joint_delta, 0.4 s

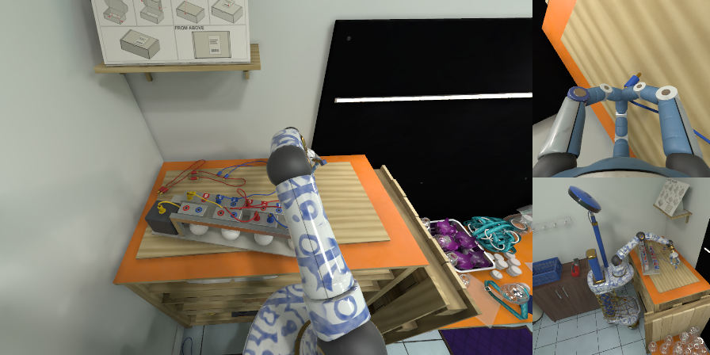R joints -19 57 -30 69 -7 47 -101, 691 -92 943, 19 -49 -85, -27 81 -52, 0, tips 0 -4 134, 7 5 133, -7 4 135. Torso joints 571. Base. Head -3 46. Camera 22 147 1597, 70 -3 -72, -5 -100 0

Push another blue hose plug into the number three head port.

R502506501494496503494501t500508493i490493492m512492490 B500500500 E500500
